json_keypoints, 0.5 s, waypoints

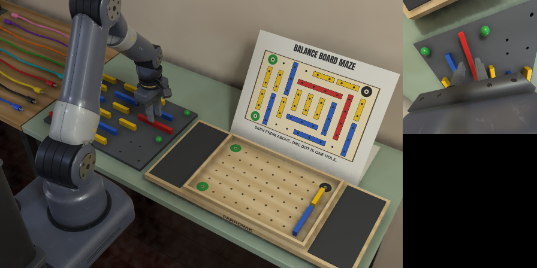R 475 81 60, -1 -1 -100, -100 2 1, 26. Base. Camera -458 -754 1130, 60 42 -68, 56 -83 -2
{"arm": {"points": [475.9, 81.8, 180.0, 498.0, 80.5, 59.8, 452.0, 81.3, 60.2]}, "base": [0.0, 0.0, 0.000]}

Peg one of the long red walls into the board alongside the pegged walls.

{"arm": {"points": [475.4, 81.6, 151.3, 497.4, 80.4, 31.1, 451.5, 80.8, 31.5]}, "base": [-0.2, -0.1, 0.000]}
